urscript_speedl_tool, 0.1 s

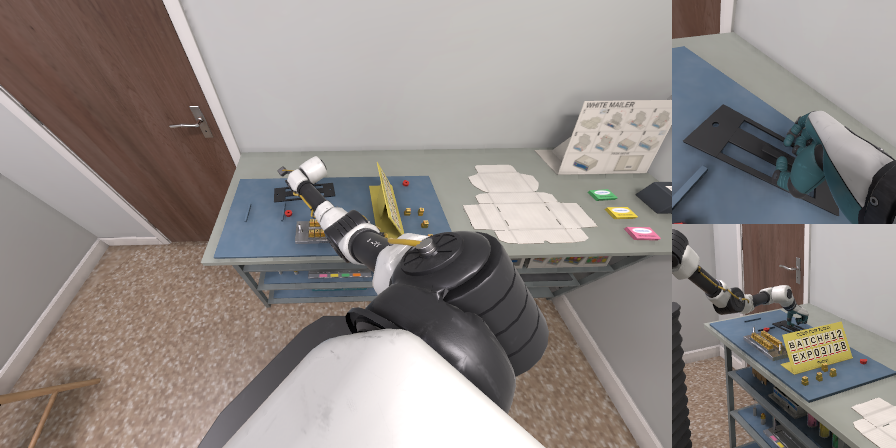R -133 666 686, -16 99 1, -13 -4 99, 8, tips 17 31 107, 18 64 108, 6 43 74, -10 40 66, -21 39 60. Base. Head -46 53. Camera 1548, 0 80 60, 100 0 0

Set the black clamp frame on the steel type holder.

speedl(in_tool([-0.004, -0.005, 0.035, 0.00, 0.00, 0.00]), a=5)
rq_move(234)
set_thumb([0.000, 0.000, 0.000])
set_index([0.000, 0.000, 0.000])
set_middle([0.000, 0.000, 0.000])
set_ring([0.000, 0.000, 0.000])
set_little([0.000, 0.000, 0.000])
set_base([0.000, 0.000, 0.00])
set_head([0.00, 0.00])
